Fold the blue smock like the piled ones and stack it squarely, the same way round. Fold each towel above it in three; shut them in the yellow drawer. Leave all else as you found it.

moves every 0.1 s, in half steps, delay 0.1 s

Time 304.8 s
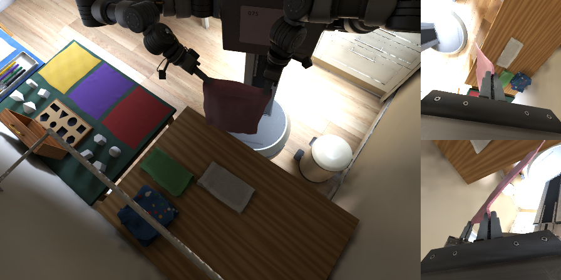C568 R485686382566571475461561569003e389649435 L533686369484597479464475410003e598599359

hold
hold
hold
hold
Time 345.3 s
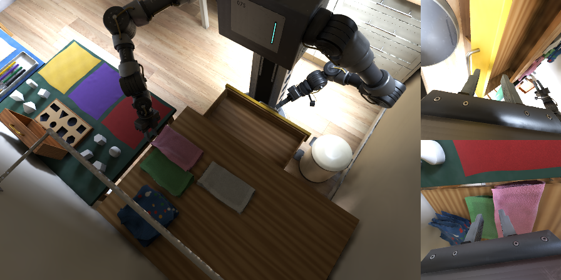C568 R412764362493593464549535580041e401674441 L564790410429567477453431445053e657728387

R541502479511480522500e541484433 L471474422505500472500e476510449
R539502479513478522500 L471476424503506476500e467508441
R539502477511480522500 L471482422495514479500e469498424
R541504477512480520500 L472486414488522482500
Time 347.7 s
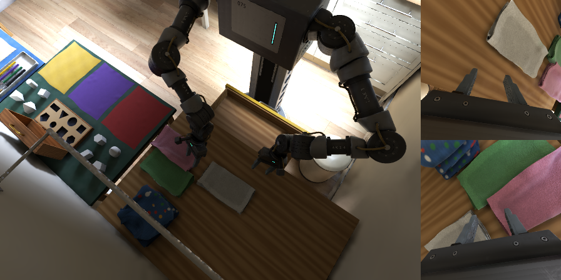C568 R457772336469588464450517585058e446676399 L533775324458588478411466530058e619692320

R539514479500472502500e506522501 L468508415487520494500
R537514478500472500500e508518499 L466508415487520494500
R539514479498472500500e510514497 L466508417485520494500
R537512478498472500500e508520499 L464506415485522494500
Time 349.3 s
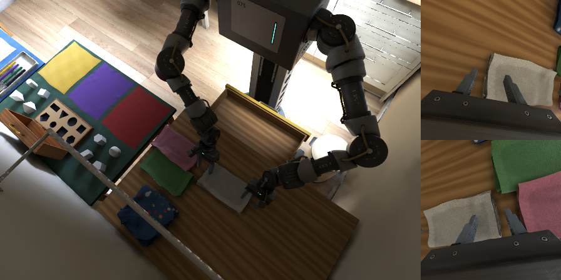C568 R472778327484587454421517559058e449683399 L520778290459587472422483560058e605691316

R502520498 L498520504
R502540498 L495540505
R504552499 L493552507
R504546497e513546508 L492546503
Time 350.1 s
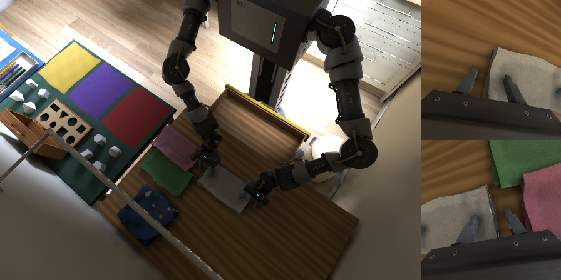C568 R472788326484587454422517560058e452693400 L518788291459587472422483560058e602698317

hold
R504502497498500498492 L494500503504500502492
R509502493497500494500 L489500507505500505500
R509502493 L491500507503500504500
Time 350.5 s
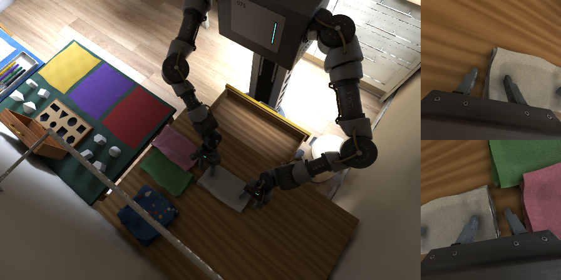C568 R473788326484587453422518560058e452693400 L518788292459587472422482560058e602698317

R502502496498500498494
L498500500500500502494
hold
L500500500500500500500
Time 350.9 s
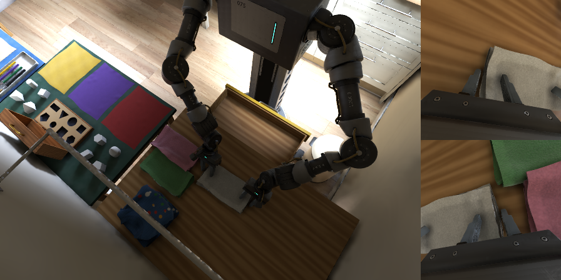C568 R474788326486586452422520559044e451693400 L517788293457586474422479559044e602698318

hold
hold
R507502495497500494492 L494502501503500504492
R509502491493500491500 L491502505507500509500
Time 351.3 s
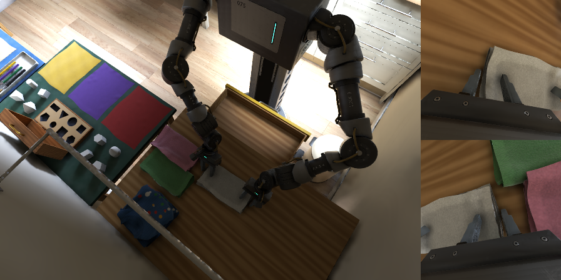C568 R474788326486586452422521559044e451693400 L517788293457586474422479559038e602698318

R509502493493500493492 L493502505505500507495
hold
R500502498500500498497
hold
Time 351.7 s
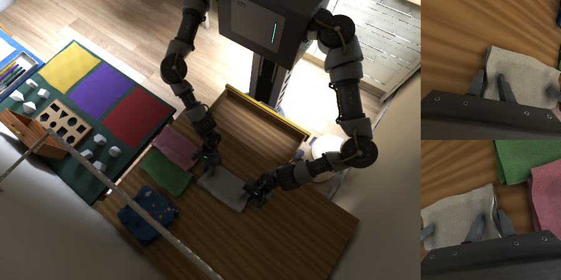C568 R475788325489585449423526559030e450694401 L516788293453585476423474559031e603699318

hold
hold
hold
R504502497495500493492 L496502503505500507492
R507502493491500489500 L491502505509500511500
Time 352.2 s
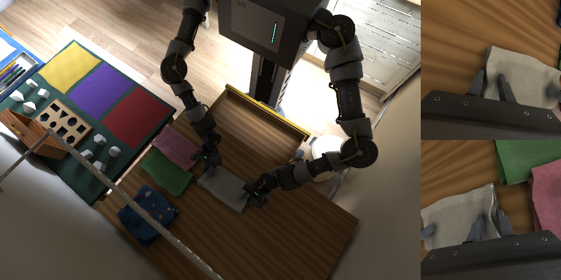C568 R475788325490585449423526559030e450694401 L516788293453585476423474559031e603699318

R504502497493500491497 L493502505507500509500
L496500501503500504497
hold
L500502498500500500497
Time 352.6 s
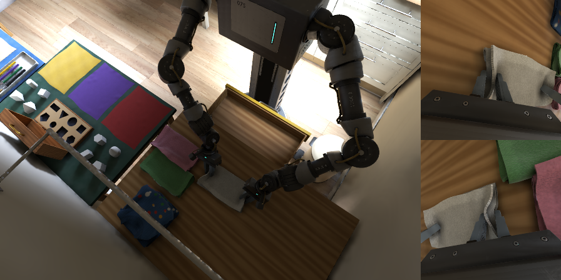C568 R476788324494584445425533557019e447695403 L515788294448583480425467557021e605700319

L500502500
hold
hold
hold
R502502498498500498492 L498502500502500500492
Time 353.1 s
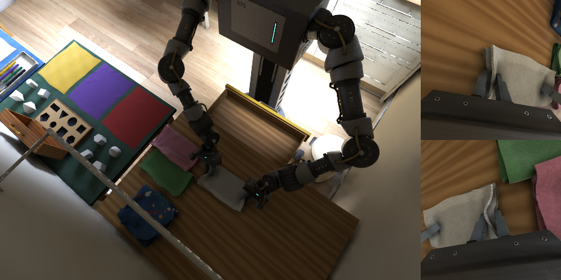C568 R476788324494584445425533557020e447695403 L515788294448583480425467557018e605700319

R502504496 L498502502504500502500
R502504496497500496500 L496504501504500502494
R505504495 L496504501502500502500
R502502498498500498494 L496502501502500502500
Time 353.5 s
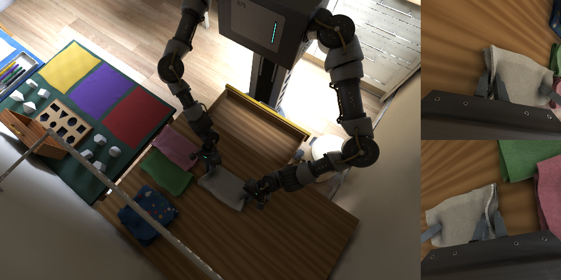C568 R477788323496583444426535557015e447696403 L514788295447583481425465557013e605700319

R502504498
L498504500500500500495
hold
R500504500500498500494
hold
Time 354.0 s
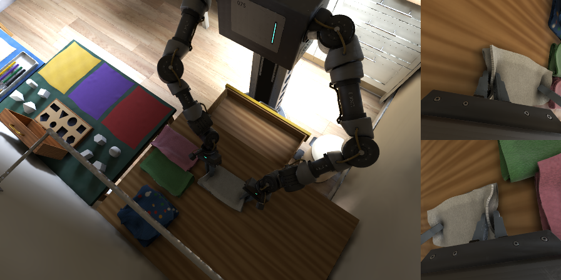C568 R477788323496582443426536557013e446696404 L514788295447582481426464556013e605700319

hold
R500502500502500500500
hold
hold
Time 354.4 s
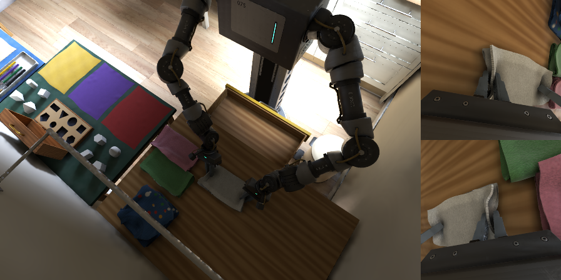C568 R477788323497582443426536556012e446696404 L514788295447582481426464556013e605700319

hold
R502488502 L500488502
R503472506 L503470508e511478493
R507452523500500498500 L507450523502500502500e525468493
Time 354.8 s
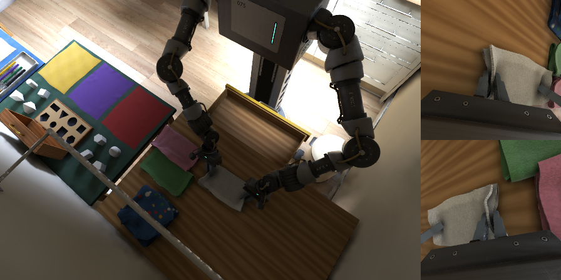C568 R477787323497582443426536556012e446696404 L514787295447582481425464556012e605700319

R511444542498500498500 L513442542
R517456561 L519458559502500502500
R524480569498500498500e468484514 L522480569502502502500
R525496572e474496515 L525498574
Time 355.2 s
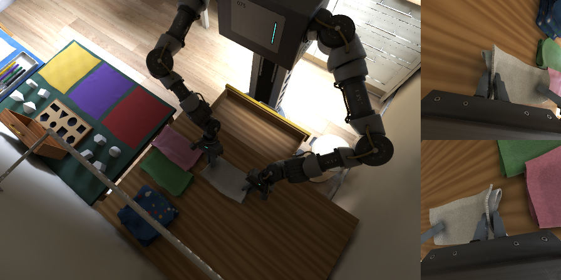C568 R480778333498582442426537556012e438690406 L517778304445582482426463556012e611694318

R523500571 L525500572502500502500
R525500574 L525500574
R525500576 L525498576
R525500574 L525498576
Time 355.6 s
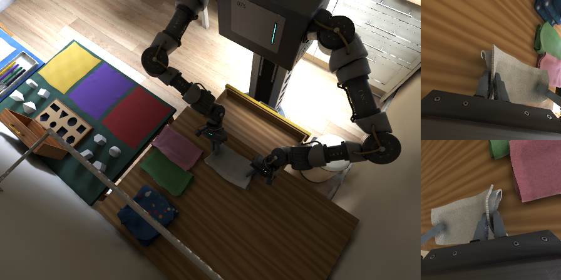C568 R485777346498582442427538556012e433690409 L521778317445581483426462556012e618696321

R524500569498500498500 L524498569
R515498544 L515500544
R506500519 L506500517
hold
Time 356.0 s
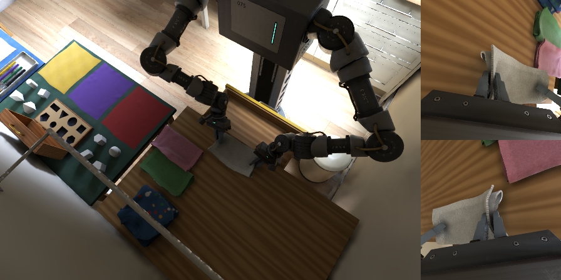C568 R489777359499581441427540556012e431693412 L526777331444581483426462556012e622698323

L500500498502500500500
hold
hold
hold
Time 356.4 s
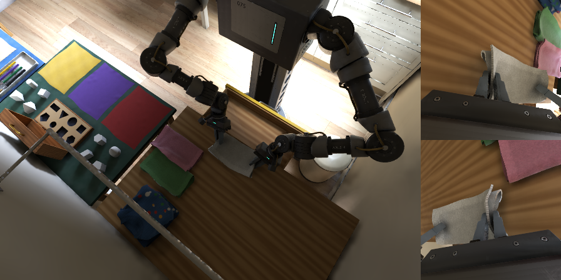C568 R489777359499581441427540556012e431693412 L526777331444581484427461555012e623697323

hold
hold
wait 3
Re497516510
Re490550531
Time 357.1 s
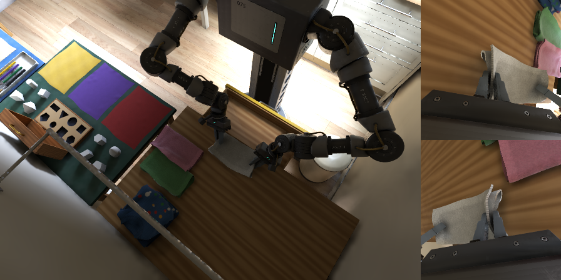C568 R489777359499581441427540556012e431693412 L526777331444581484427461555012e623697323

Re488580551
Re493592560
Re502594561
Re511590560
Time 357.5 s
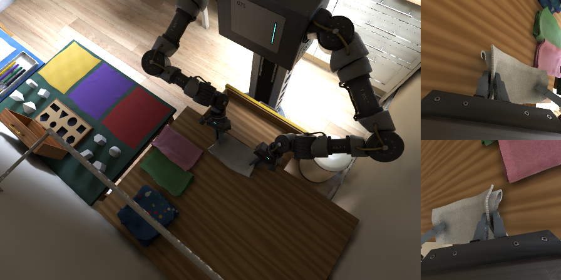C568 R489777359499581442427539556012e429706420 L526777331444581484427461555012e623697323

R502500500e521588559 L500500500
Re529584558
Re537582555
Re546578554
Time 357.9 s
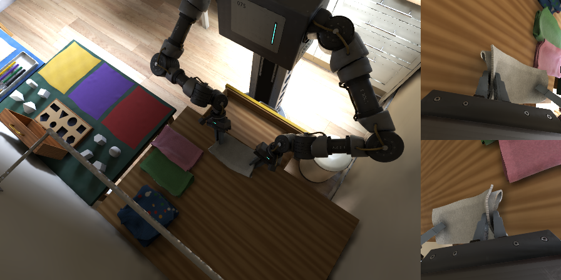C568 R489777359499581442427539556012e432724432 L526777331444581484427461555012e622697323

Re552572553
Re556566551
Re560560550
Re563554546
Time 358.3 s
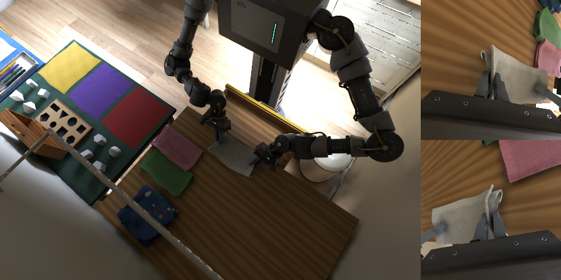C568 R489777359499581442427539556012e442739442 L526777331444581484427461555012e622697323

R500498500e563548544
Re560540540
R500498500e556534537
Re550528534
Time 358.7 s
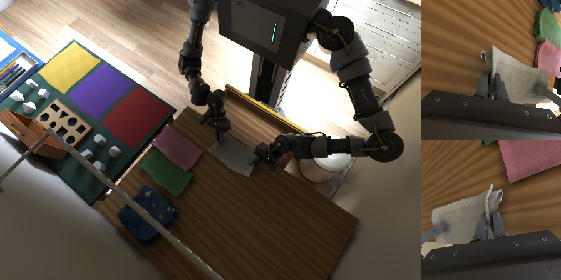C568 R489777359500581442427539556012e455749451 L526777331444581484427461555012e622697323

Re546522532
R505498511500500502500e534518533 L505500509
R516500532e511512538 L516502532
R526502554e489510543 L528504554
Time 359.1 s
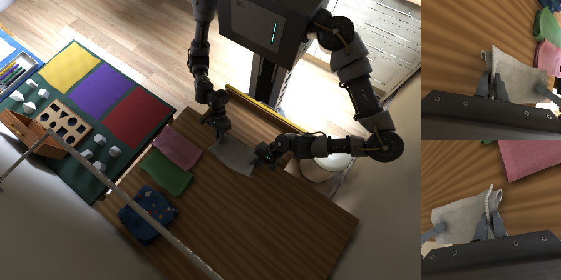C568 R490777360499581442427539556012e466754458 L526777332444581484427461555012e623697323

R528504564 L530504564
R530506564 L530504566e526516517
R531506562 L530506564e524516519
R531506562 L532506563e527520524
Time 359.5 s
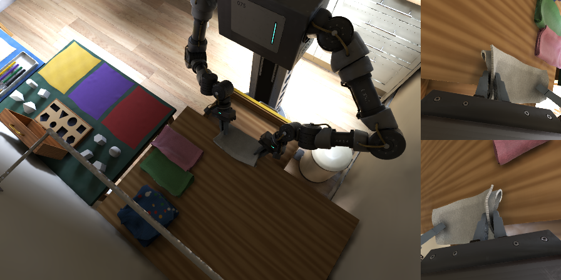C568 R496778373499581442427539556012e461755466 L533778344444581484426461555012e627700326

R532506563 L531506562e529524526
R534506563 L532504565e530530532
R532506563 L530504564e533536538
R533512559e439460456 L529510558e533540544
